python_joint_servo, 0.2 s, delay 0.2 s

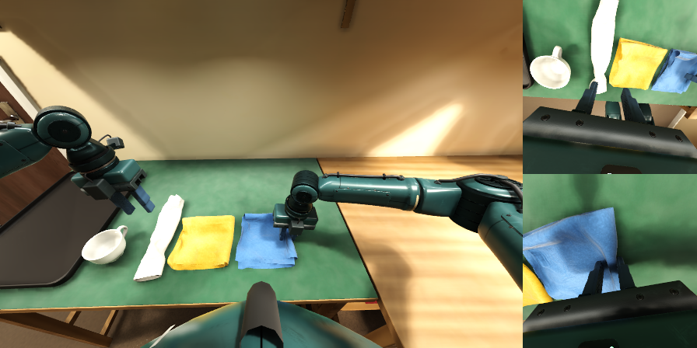R joints 75 33 -95 105 76 -75 -106, 412 -79 814, 0 11 -99, -1 -99 -11, 24. L joints 74 71 -65 116 96 -94 -136, 391 293 973, 0 -16 -99, -1 -99 16, 43. Torso joints 372. Base. Head 0 40. Camera 114 0 1310, 77 0 -64, 0 -100 0
right.servo_j([1.313, 0.570, -1.665, 1.827, 1.330, -1.301, -1.850])
right.gripper.move(0.024)
left.servo_j([1.289, 1.239, -1.139, 2.023, 1.683, -1.647, -2.369])
left.gripper.move(0.043)
torso.move(0.372)
base.move(0.000, 0.000, 0.000)
head.move(0.000, 0.697)

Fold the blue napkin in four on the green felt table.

right.servo_j([1.302, 0.562, -1.656, 1.819, 1.340, -1.279, -1.863])
right.gripper.move(0.013)
left.servo_j([1.290, 1.238, -1.139, 2.022, 1.683, -1.648, -2.369])
